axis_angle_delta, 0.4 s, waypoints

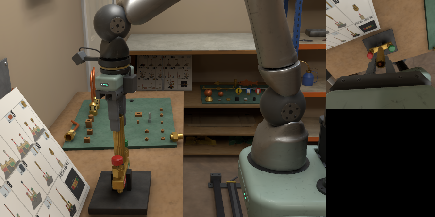R 444 181 188, 0 0 -100, -24 -97 0, 24. Base. Camera 291 1065 549, 5 -94 -35, -100 -5 -2

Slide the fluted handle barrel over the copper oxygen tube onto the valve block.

position: 0.0 0.0 -0.9; gripper: 0.0
